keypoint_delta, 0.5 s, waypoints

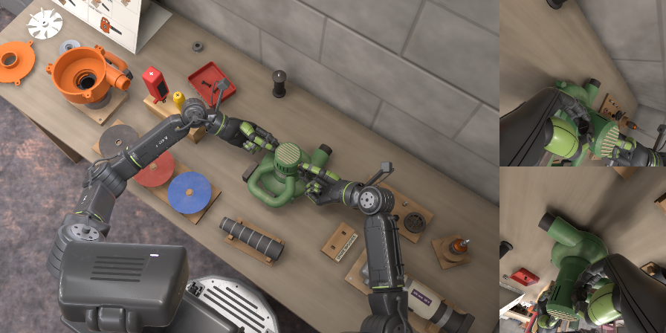R 84 1218 454, -79 1 61, -6 99 -9, 15, tips 13 31 123, 24 61 124, 6 61 124, -9 40 60, -21 40 54. L -1 1217 518, 79 0 -61, -34 -84 -43, 15, tips 17 -32 124, 23 -62 124, 6 -62 124, -10 -40 60, -21 -41 54. Base. Camera 1363, -5 93 36, 100 5 0

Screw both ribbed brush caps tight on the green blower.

R501502501507520510491473489t505514496i499493497m500492497r499501497l500501498 L499501500500525501501471502t499484494i499508498m500508497r500499496l500499497 B500500500
